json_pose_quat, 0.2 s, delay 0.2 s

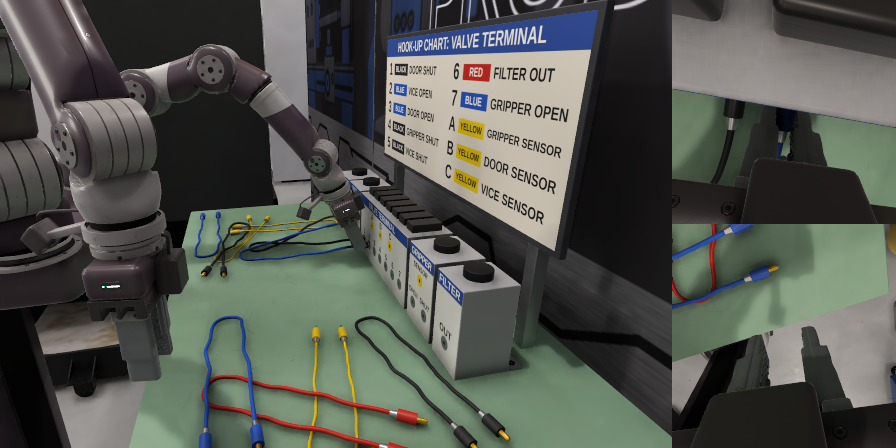R 248 -432 165, 0 0 -100, -18 -98 0, 30. L 622 57 49, 38 0 -93, -2 -100 -1, 15. Base. Camera 345 -841 448, 23 91 -35, 97 -25 -1
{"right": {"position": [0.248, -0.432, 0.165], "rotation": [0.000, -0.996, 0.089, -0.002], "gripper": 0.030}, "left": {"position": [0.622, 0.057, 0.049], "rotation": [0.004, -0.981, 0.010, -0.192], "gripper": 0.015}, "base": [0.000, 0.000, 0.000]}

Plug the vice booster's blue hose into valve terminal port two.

{"right": {"position": [0.249, -0.432, 0.164], "rotation": [0.000, -0.996, 0.089, -0.001]}, "left": {"position": [0.634, 0.057, 0.050], "rotation": [0.003, -0.980, 0.010, -0.200], "gripper": 0.000}}
